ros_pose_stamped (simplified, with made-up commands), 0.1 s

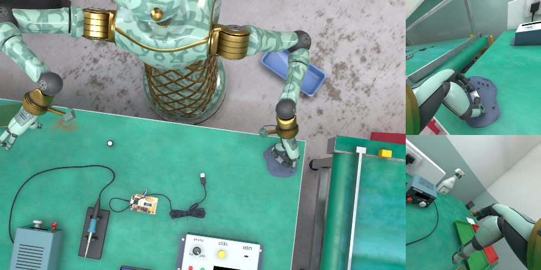R 398 -329 962, 30 -27 -91, 68 -61 40, 81, tips 13 -10 103, 18 89 104, 3 90 105. L 354 382 753, 40 -28 -87, -59 -81 -1, 10, tips 15 -23 91, 15 -54 92, 5 -37 57. Camera 443 167 2066, -10 -2 -99, -14 99 -1
right_pose: {position: {x: 0.3980, y: -0.3292, z: 0.9622}, orientation: {x: 0.892, y: 0.401, z: 0.084, w: 0.189}}
right_gripper: {position: 0.0806}
right_thumb: {thumb_x: 0.0126, thumb_y: -0.0103, thumb_z: 0.1033}
right_index: {index_x: 0.0178, index_y: 0.0890, index_z: 0.1043}
right_middle: {middle_x: 0.0034, middle_y: 0.0896, middle_z: 0.1053}
left_pose: {position: {x: 0.3545, y: 0.3821, z: 0.7527}, orientation: {x: 0.921, y: -0.299, z: 0.240, w: 0.073}}
left_gripper: {position: 0.0095}
left_thumb: {thumb_x: 0.0148, thumb_y: -0.0232, thumb_z: 0.0907}
left_index: {index_x: 0.0146, index_y: -0.0537, index_z: 0.0920}
left_middle: {middle_x: 0.0053, middle_y: -0.0369, middle_z: 0.0566}

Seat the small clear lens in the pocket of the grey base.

right_pose: {position: {x: 0.3983, y: -0.3292, z: 0.9621}, orientation: {x: 0.893, y: 0.401, z: 0.085, w: 0.188}}
left_pose: {position: {x: 0.3544, y: 0.3822, z: 0.7517}, orientation: {x: 0.921, y: -0.299, z: 0.240, w: 0.073}}
left_gripper: {position: 0.0059}
left_thumb: {thumb_x: 0.0145, thumb_y: -0.0258, thumb_z: 0.0893}
left_index: {index_x: 0.0149, index_y: -0.0501, index_z: 0.0903}
left_middle: {middle_x: 0.0053, middle_y: -0.0369, middle_z: 0.0567}
